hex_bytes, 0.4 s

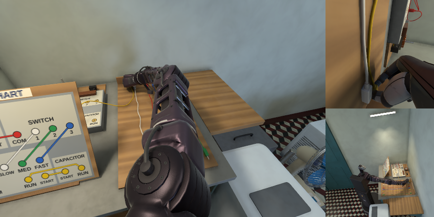R -191 463 712, -25 59 77, -95 0 -31, 1, tips 12 29 104, 15 49 106, 5 37 53, -8 34 48, -18 34 44. Base. Head -80 42. Camera 484, 0 67 74, 100 0 0

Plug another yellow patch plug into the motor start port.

89387470F8FC8058C3FFF800800800800800800800800800800800800800800800800800800800800
